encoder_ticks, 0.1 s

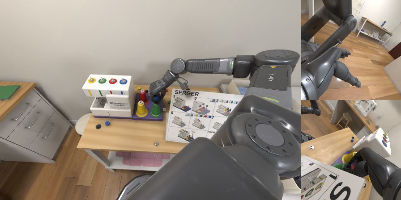R joints 89 81 -108 105 119 -47 -60, 378 -341 910, 0 1 -100, 39 92 1, 6, tips 15 32 124, 16 60 125, 7 45 65, -10 42 58, -22 41 52. L joints -2 18 -27 31 41 -94 -107, -83 334 540, -77 44 -47, 51 86 -3, 96, tips 15 12 123, 21 -106 124, 4 -106 125, -13 -107 122, -28 -104 102. Torso joints 331. Base. Head -37 49. Camera 60 -49 1419, 51 -40 -76, -61 -80 1
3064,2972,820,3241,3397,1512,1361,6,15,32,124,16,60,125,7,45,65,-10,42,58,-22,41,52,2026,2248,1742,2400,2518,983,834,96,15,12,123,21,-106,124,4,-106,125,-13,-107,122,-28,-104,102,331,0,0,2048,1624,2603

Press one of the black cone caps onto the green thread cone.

3065,2972,823,3242,3397,1509,1363,15,15,25,124,15,68,125,6,44,73,-10,41,64,-21,40,58,2027,2248,1742,2397,2518,984,833,96,15,12,123,21,-106,124,4,-106,125,-13,-107,122,-28,-104,102,331,0,0,2048,1624,2603
